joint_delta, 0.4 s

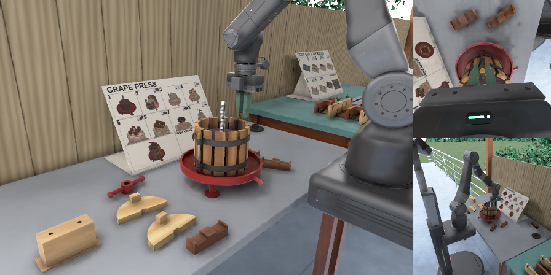R joints -12 30 104 0 46 -78, 459 18 197, 0 0 -100, -100 0 0, 12. Torso joints 491. Base. Camera -105 741 440, 67 -67 -34, -70 -71 2

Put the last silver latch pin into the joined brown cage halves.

R500521508500471500488 B500500500
